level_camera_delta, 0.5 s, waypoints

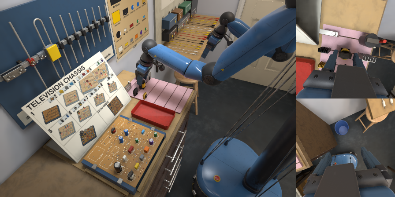R 346 590 1018, -23 96 19, 64 0 77, 94. L -63 633 818, -23 96 12, 47 0 88, 50. Base. Camera 707, -3 69 72, 100 4 0

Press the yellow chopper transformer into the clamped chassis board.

R500500500 L501521499 B500500500
